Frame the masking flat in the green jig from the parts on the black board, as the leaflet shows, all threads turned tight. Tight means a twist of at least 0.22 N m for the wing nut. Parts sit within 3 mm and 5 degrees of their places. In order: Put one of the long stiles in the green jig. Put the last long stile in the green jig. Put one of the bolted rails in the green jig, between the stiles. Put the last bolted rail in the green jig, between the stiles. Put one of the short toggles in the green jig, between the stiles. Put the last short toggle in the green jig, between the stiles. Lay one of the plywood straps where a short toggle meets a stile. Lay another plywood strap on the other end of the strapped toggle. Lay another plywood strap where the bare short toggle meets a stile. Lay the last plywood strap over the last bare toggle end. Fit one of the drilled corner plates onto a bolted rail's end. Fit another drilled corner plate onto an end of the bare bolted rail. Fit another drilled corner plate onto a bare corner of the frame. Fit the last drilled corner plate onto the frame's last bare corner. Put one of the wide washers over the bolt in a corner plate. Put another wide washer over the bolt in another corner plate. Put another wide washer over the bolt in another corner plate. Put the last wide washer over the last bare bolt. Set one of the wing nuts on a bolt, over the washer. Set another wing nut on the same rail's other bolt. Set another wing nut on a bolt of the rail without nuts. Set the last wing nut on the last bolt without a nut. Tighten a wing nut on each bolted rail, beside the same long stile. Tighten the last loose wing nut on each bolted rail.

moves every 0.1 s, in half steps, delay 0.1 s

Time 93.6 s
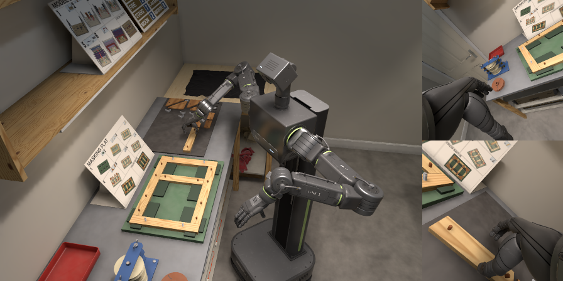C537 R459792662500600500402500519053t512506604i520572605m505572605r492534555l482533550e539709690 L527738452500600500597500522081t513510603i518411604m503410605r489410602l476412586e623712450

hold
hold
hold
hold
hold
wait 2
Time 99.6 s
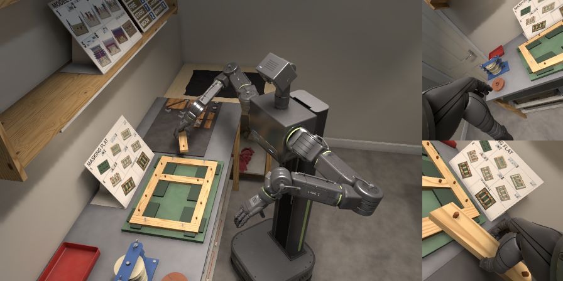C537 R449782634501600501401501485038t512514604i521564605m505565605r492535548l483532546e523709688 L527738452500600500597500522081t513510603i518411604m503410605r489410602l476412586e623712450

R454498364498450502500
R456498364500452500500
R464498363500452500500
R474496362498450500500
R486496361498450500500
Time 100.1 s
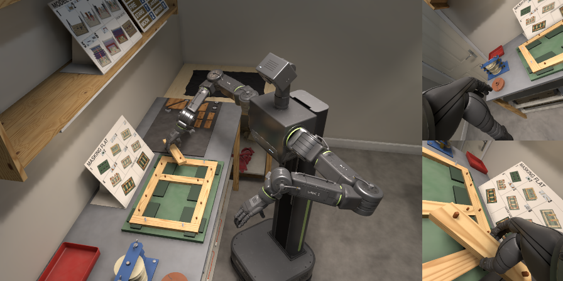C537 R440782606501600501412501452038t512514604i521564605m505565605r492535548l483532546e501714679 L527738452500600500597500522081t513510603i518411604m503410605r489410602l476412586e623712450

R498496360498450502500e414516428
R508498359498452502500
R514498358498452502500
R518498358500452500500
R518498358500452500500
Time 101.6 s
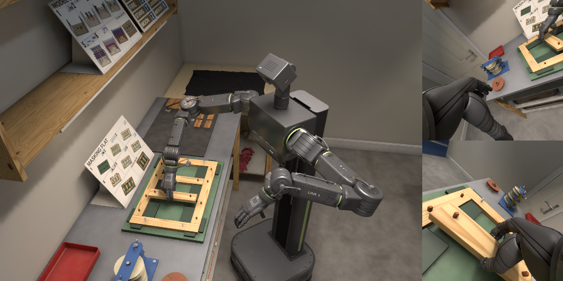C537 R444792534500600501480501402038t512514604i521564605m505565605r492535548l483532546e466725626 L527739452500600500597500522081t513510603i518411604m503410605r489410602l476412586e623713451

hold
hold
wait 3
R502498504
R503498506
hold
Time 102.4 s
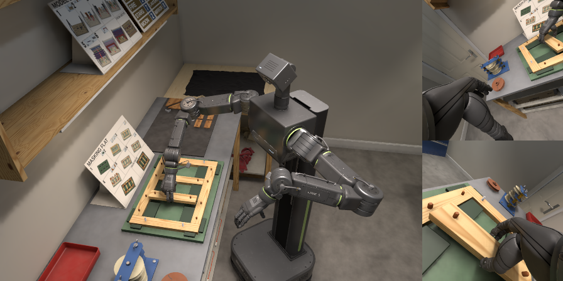C537 R444793534500600500480500402038t512514604i521564605m505565605r492535548l483532546e466727626 L527739452500600500597500522081t513510603i518411604m503410605r489410602l476412586e623713451

hold
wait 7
R502500500500500498500
R502502500499500492500
R500506500499500490500
R500510500
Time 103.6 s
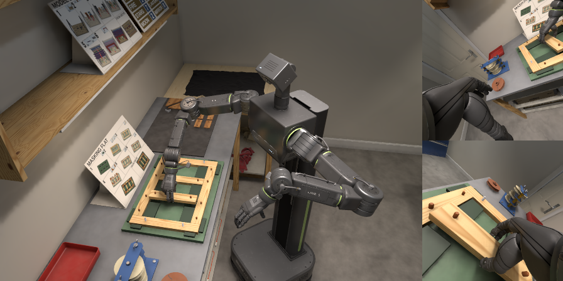C537 R444794534501600500480500402038t512514604i521564605m505565605r492535548l483532546e466727626 L527738452500600500597500522081t513510603i518411604m503410605r489410602l476412586e623713451

R500512500
R500512502
R498508504
R496508504500500502500
R498508502500500504500
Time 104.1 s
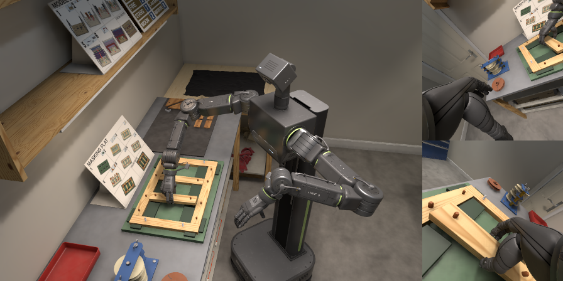C537 R444796534505600500480501402038t512514604i521564605m505565605r492535548l483532546e466728625 L527739452500600500597500522081t513510603i518411604m503410605r489410602l476412586e623713451

R502510502501500506500
R504512502501500508500
R504512502
R502512502
R502512502500500502500
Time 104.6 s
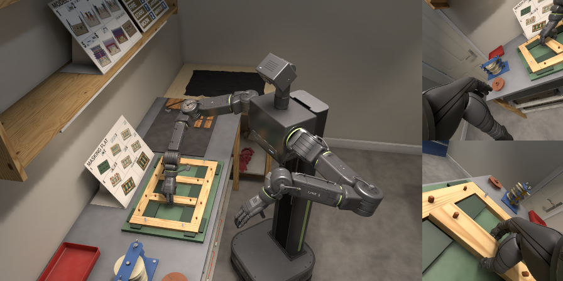C537 R444798534501600501480501402038t512514604i521564605m505565605r492535548l483532546e466729625 L527739452500600500597500522081t513510603i518411604m503410605r489410602l476412586e623713451

R502514502e499502490
R502514502
hold
hold
hold
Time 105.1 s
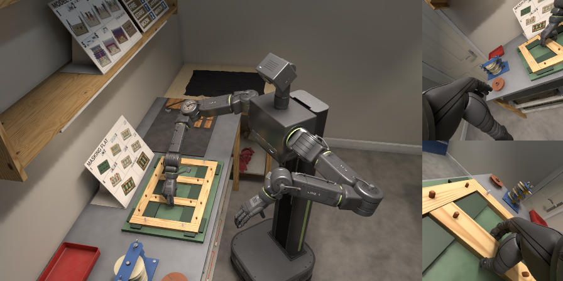C537 R444801534500600501480501402038t512514604i521564605m505564605r492535548l483532546e466730624 L527738452500600500597500522081t513510603i518411604m503410605r489410602l476412586e623713451

Rt503531490i498483496m499485495
Rt501515497i499492499m500493498
Rt500499500i500501500m500500501
Rm500501500
Rt500499500i500502500m500502500
Rt500499500i500502500m500502500
Rt500497500i500504500m500504500
Rt500492500i500509500m500509500r500499502l500501502
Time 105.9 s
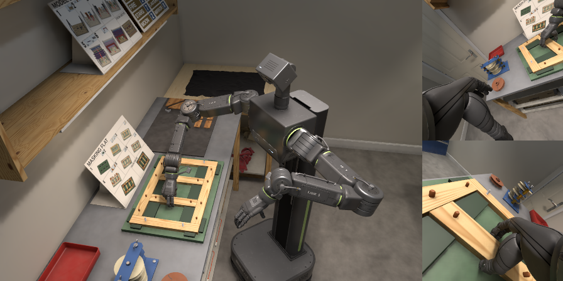C537 R444801534500600501480501402043t512511604i520566605m505566605r492535548l483532546e466730624 L527739452500600500597500522081t513510603i518411604m503410605r489410602l476412586e623713450

Rt500495500i500506500m500510500r500499505
Ri499503500m500510500l500500502
Rt500501500
R502486502i500499500r500500502l500500501
R502464502i500499500
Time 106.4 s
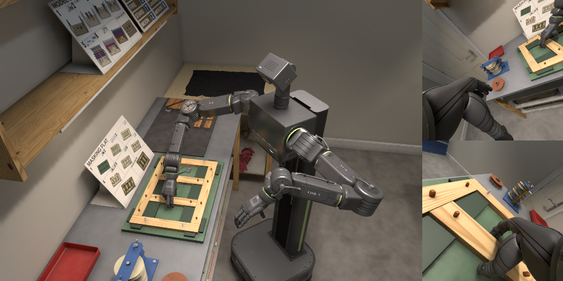C537 R444801534500600501480501402057t512505604i520573606m505577605r492533553l482532548e466730624 L527738452500600500597500522081t513510603i518411604m503410605r489410602l476412586e623713451

R501432508500502500500m500497500r499500502
R500402518498504500500m500494500l500500501
R499400548498510500500m500494500
R497418587500518500500e517456591
R494448619500526500500l500501501e529464608
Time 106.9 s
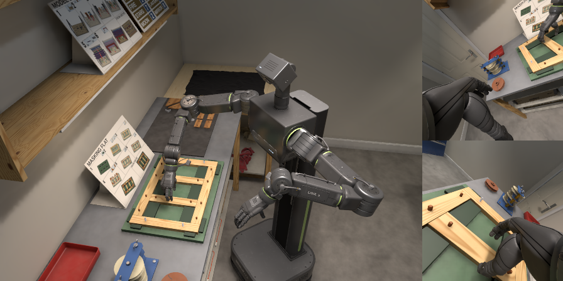C537 R444788537500600500477500403054t512506604i520572606m505574605r491533555l482532549e466724629 L527739452500600500597500522081t513510603i518411604m503410605r489410602l476412586e623713451

R494474639500530498500e542476616
R495490647500532498500e554482621
R493496649500534498500
R493500649502534500500
R493502649502532500500
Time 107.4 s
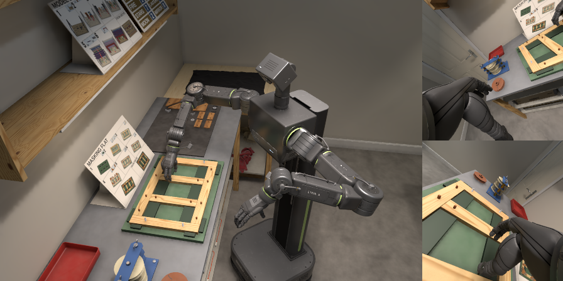C537 R442782563500600499458499409054t512506604i520572606m505573605r491533555l482533550e475718653 L527738452500600500597500522081t513510603i518411604m503410605r489410602l476412586e623712451

R495502649502532498500
R493500649502532498500
R493500649500534498500
R493500649500534500500
R495500649502534500500
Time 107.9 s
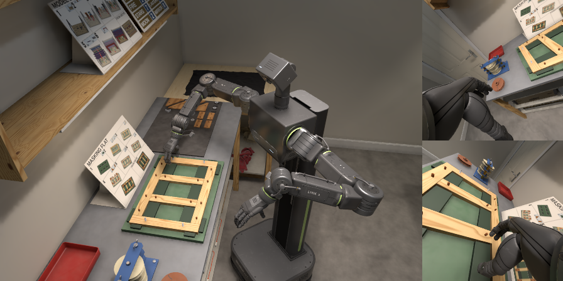C537 R441782593500600499438500421054t512506604i520572606m505573605r491533555l482533550e492716673 L527738452500600500597500522081t513510603i518411604m503410605r489410602l476412586e623712450

R495498647502532500500
R493498647502532500500e581484546
R493500647500532500500e578488540
R493500647500532500500e576490533
R495500647500532500500e569490525
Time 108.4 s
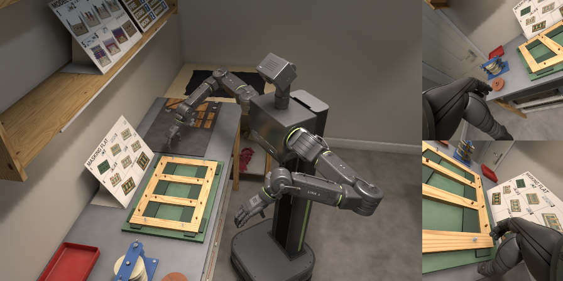C537 R439782623500600500422500438054t512506604i520572606m505573605r491533555l482533550e510712684 L527738452500600500597500522081t513510603i518411604m503410605r489410602l476412586e623713450

R493498647502534500500e560490520
R495500647502534500500e552492515
R493498647502534500500e543496512
R493498647502532500500
R495498647500532500500
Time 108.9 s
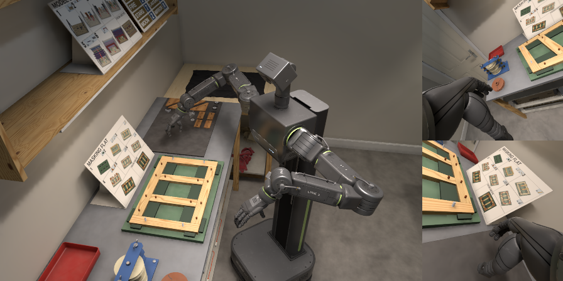C537 R437782653500600500410500457054t512506604i520572606m505573605r491533555l482533550e522710688 L527738452500600500597500522081t513510603i518411604m503410605r489410602l476412586e623712450

R499498647500532502500
R510498644500534502500
R528498642502534500500
R552498634502532500500
R571498628502530500500e567504507
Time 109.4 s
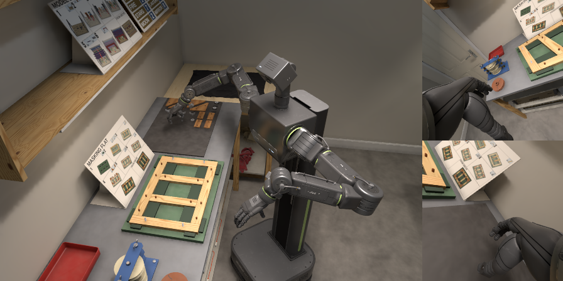C537 R438782683500600499402500479054t512506604i520572606m505573605r491533555l482533550e529710689 L527738453500600500597500522081t513510603i518411604m503410605r489410602l476412586e623712450

R584498620502530500500e579504504
R592500617502530500500
R594500613500530500500
R596500613500528500500
R594504611500528500500
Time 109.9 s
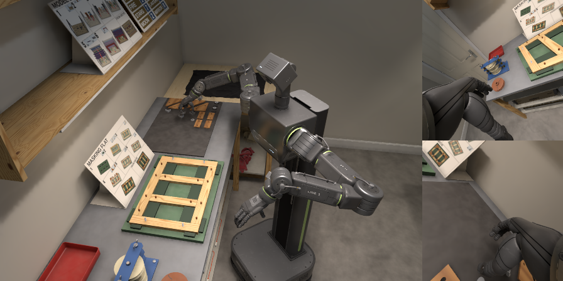C537 R454782708500600500400500501054t512506604i520572606m505573605r491533555l482533550e543711690 L527738453500600500597500522081t513510603i518411604m503410605r489410602l476412586e623712450

R594512611502528500500
R577538591502524500500
R557568565502516500500
R530578535500510500500
R514570517
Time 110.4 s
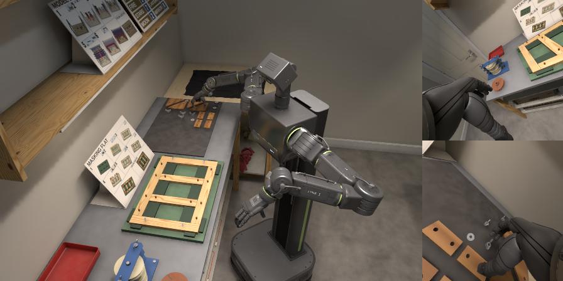C537 R471787728500600500402500518054t512506604i520572606m505573605r491533555l482533550e553717689 L528738453500600500597500522081t513510603i518411604m503410605r489410602l476412586e623712450

R505546506
hold
hold
hold
hold
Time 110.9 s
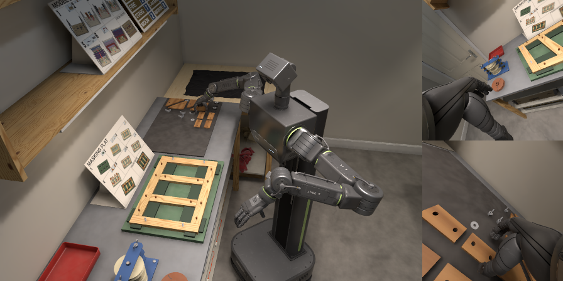C537 R473796730500600500402500520054t512506604i520572606m505573605r491533555l482533550e551723688 L527738453500600500597500522081t513510603i518411604m503410605r489410602l476412586e623712450

hold
hold
hold
R500498496
hold
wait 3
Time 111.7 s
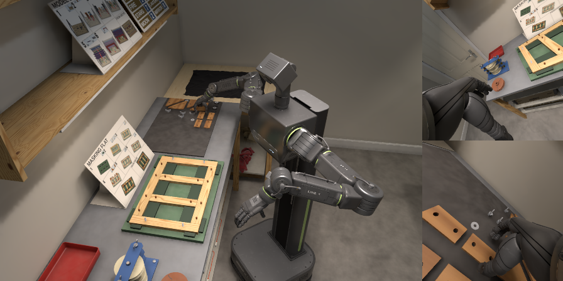C537 R472796730500600500402500520054t512506604i520572606m505573605r491533555l482533550e551723689 L527738453500600500597500522081t513510603i518411604m503410605r489410602l476412586e623712450

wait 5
R500516500t500503500i500497500m500497500
R500530500t501507500l500500499
R500540498502498500500t500502500i500499500m500498500l501500500
R500536498t501507500i500497500m500496500
R500524498t500498500i500499500m500499500
R500512500
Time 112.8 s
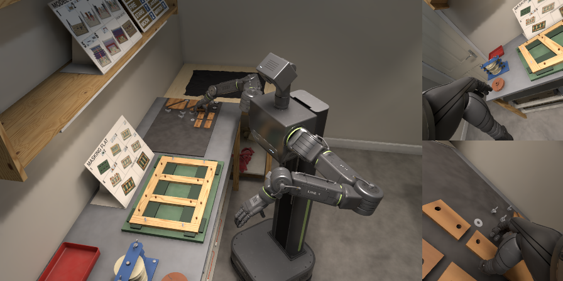C537 R472802729500600500402500520047t513511605i520570606m505570605r491533555l482533550e550727688 L527738453500600500597500522081t513510603i518411604m503410605r489410602l476412586e623712450

R502504500i500501500m500501500
Rm500501500
hold
hold
Rt500505500i500496500m500495500
hold
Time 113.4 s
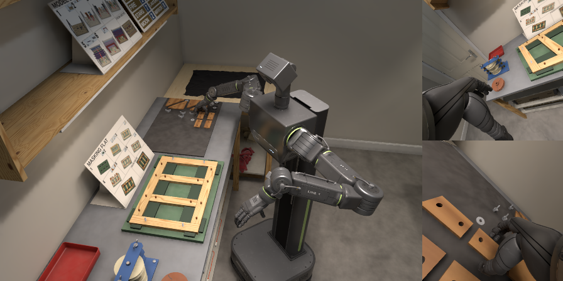C537 R472803729500600500402500519048t513509604i520569606m505569605r491533555l482533550e550728688 L527738453500600500597500522081t513510603i518411604m503410605r489410602l476412586e623712450

Rt500505500i500495500m500495500
Rt500504500i500495500m500495500
Rt500504500i500494500m500495500
Rt500504500i500494500m500495500
Rt500501500i500499500m500499500
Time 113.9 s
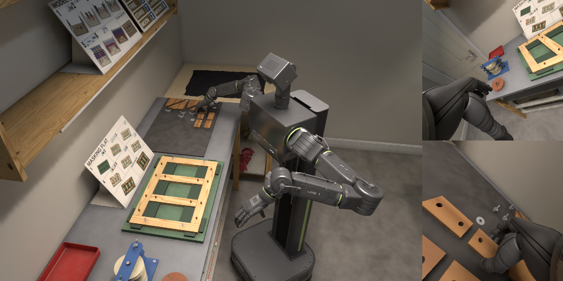C537 R472803729500600501402500519036t513514605i520562606m505562606r491533555l482533550e550728688 L527738453500600500597500522081t513510603i518411604m503410605r489410602l476412586e623712450

Rt500508499i500497499m500497499r500500499l500500499
Rt501515497i499494498m500495498r500500498l500500498
Rt501518496i499492498m500492497r500500497
Rl501500498
Rt502517496i499491498m499491497r500500498l501500498
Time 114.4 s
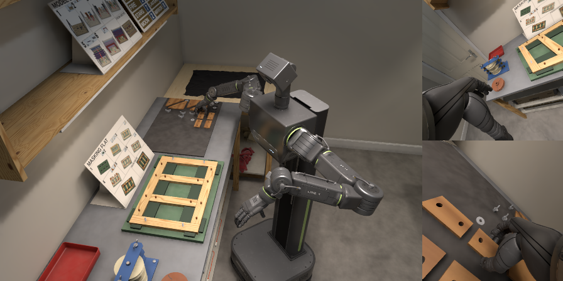C537 R472803729500600501402500519033t513516604i520561605m506561605r491533553l482533548e550728688 L527738453500600500597500522081t513510603i518411604m503410605r489410602l476412586e623712450

Rr500500498
Rr500500498l500500498
R500492500
R500478500r500500498l500500498
R500452500
